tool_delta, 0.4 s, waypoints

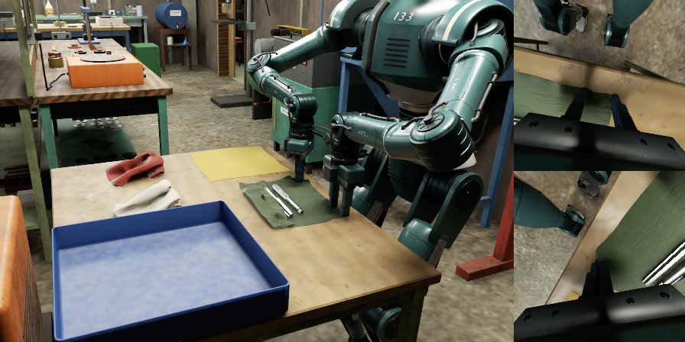R 129 505 1222, 0 100 0, -36 0 -93, 2. L 211 505 1033, -2 100 0, 38 0 -92, 43. Base. Camera 518, 1 37 93, 100 -2 0

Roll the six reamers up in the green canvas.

R499499503501499500502 L500500503501501499494 B500500500
